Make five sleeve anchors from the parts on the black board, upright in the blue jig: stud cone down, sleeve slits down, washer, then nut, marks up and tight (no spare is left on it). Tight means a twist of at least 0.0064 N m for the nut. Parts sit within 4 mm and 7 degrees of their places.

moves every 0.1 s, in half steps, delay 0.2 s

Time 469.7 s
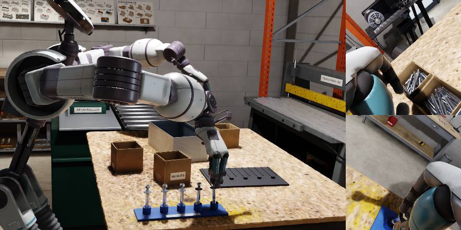C512 R536629598499600500523500403008t522539653i524579656m509554593e465542538 L532597789500600500400500500008t524462633i526421636m509446593e411557854

R482498501i500497499
R480502494i500497499
hold
R496500496
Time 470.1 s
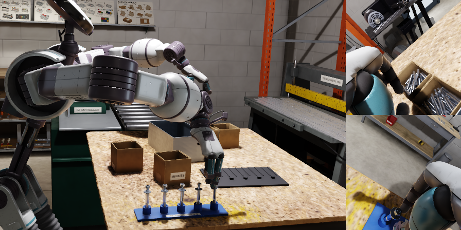C512 R532629598499600500523500403007t522539653i524577655m509554593e462542536 L532598790500600500400500500008t524462633i526421636m509446593e411557854

Ri500501500
hold
hold
hold
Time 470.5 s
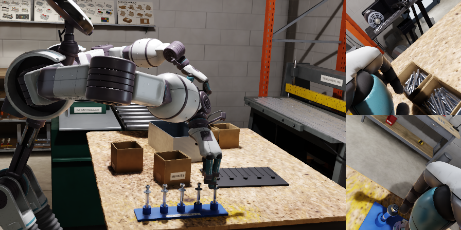C512 R532629597499600500523500403007t522539653i524577655m509554593e462542536 L532598789500600500400500500008t524462633i526421636m509446593e411557854

R501498499
hold
hold
hold
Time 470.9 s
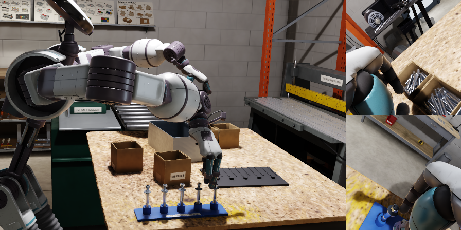C512 R532629597499600500523500403007t522539653i524577655m509554593e462542536 L532598789500600500400500500008t524462633i526421636m509446593e411557854

R503500480
R508500462
R515500467
R522500485
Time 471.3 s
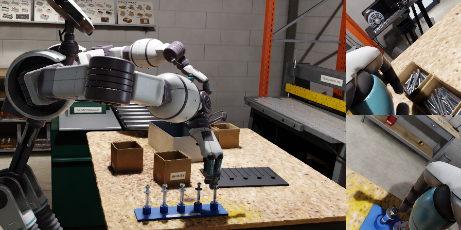C512 R533629594499600500523500403007t522538653i524577655m509554593e459542534 L532598790500600500400500500008t524462633i526421636m509446593e411557854

R524500505
R522502515
R521500511e515490513
R521500499
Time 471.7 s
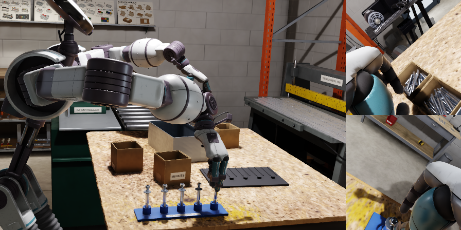C512 R537629592499600500523501403008t521538653i524578655m509554593e460543535 L532597789500600500400500500008t524462633i526421636m509446593e411557854

R521498499t501502500
R515504508t501503500
R505500526t501503500
R492498541t500501500
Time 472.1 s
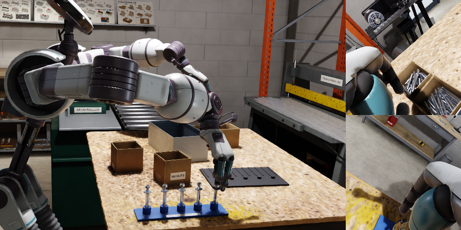C512 R541629594499600500523500403008t521538653i524578655m509554593e464542538 L532598789500600500400500500008t524462633i526421636m509446593e411556854

R479498533
R476500512
R477502496
R483500488e485498487
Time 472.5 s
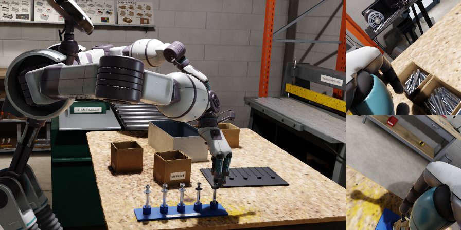C512 R538629600499600500523500403006t522539653i524578655m509554593e466542539 L532598790500600500400500500008t524462633i526421636m509446593e411556854

R483500494e488494490
R480500502i500498500e492494494
R482498501
R482500490i500496500
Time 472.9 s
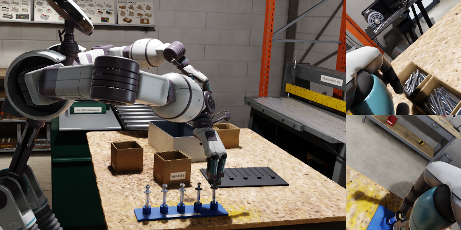C512 R534629598499600500523500403008t522539653i523580655m509554593e464541537 L532597789500600500400500500008t524462633i526421636m509446593e411556854

R492502471
R506500459i500499500
R518500467
R522502485i500501500
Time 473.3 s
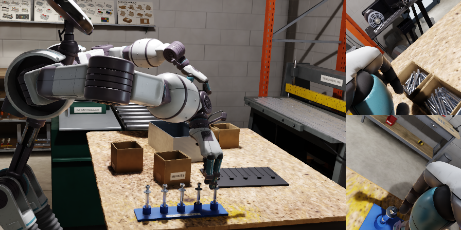C512 R533629594499600500523500403006t522539653i524576655m509554593e459542534 L532598790500600500400500500008t524462633i526421636m509446593e411556854

R522500506
R519500515
R521498508
R523500498
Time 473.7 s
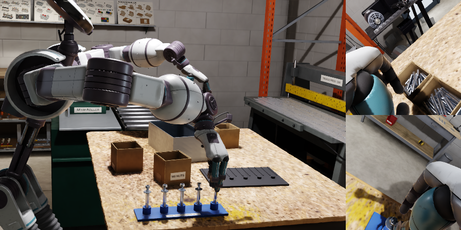C512 R537629593499600500523500403007t520538654i524577655m509554593e461542535 L532598789500600500400500500008t524462633i526421636m509446593e411556854

R521500499e510494507
R517500509e515492513
R506500527t502504499e519492518
R493498539t501501500
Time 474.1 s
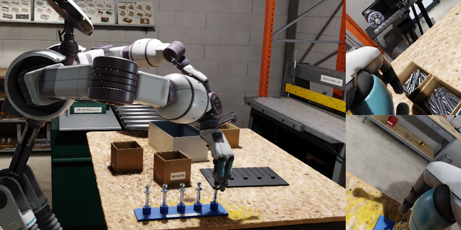C512 R541629594499600500523500403007t521538654i524577655m509554593e464542538 L532598789500600500400500500008t524462633i526421636m509446593e411557854

R481500532
R474504513t499499500
R477500496
R482500490
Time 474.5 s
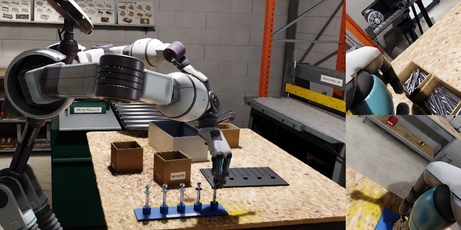C512 R538629600499600500523500403006t522539653i524577655m509554593e466541540 L532598790500600500400500500008t524462633i526421636m509446593e411556854

R482500492
R482500501
R480500499i500498499
R483500491i500497499
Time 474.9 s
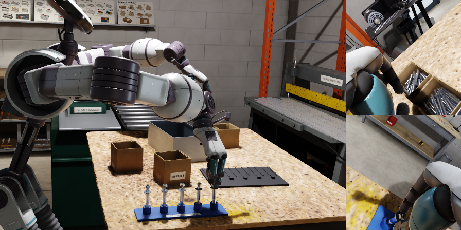C512 R535629598499600500523500403008t521538653i523579656m509554593e464542537 L532597789500600500400500500008t524462633i526421636m509446593e411556854

R492500471i500498499e475500479
R506500459e475496482
R517500468i500501500 Le500504500
R523498487
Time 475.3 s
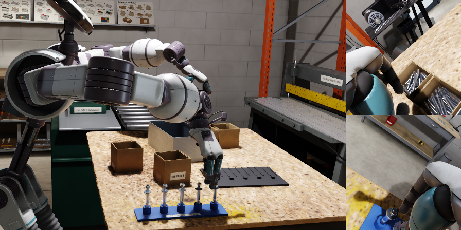C512 R533629593499600500523500403007t521539653i524576654m509554593e459542534 L532598790500600500400500500008t524462633i526421636m509446593e411556854

R518508505
R522494515
R521498511e517488515
R521502499t502501500
